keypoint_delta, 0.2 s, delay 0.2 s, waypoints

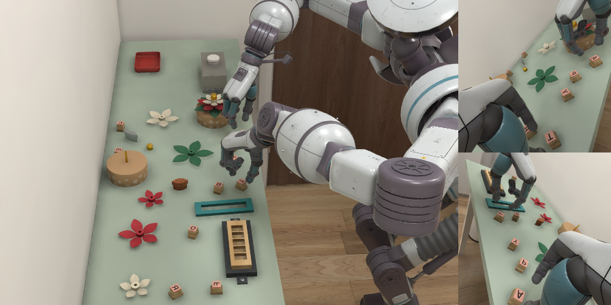R 38 1055 1568, 0 100 0, -67 0 -75, 17, tips 21 31 153, 23 83 154, 9 55 92. L 38 1054 1311, 0 100 0, 84 0 -54, 17, tips 22 -32 153, 23 -84 155, 8 -55 92. Base. Camera 1920, 0 60 80, 100 -1 0

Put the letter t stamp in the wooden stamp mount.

R501501500504499502498499496t500499500i500501500m500500500 L495504507502500500494500504t500500500i500499500m500500500 B500500500
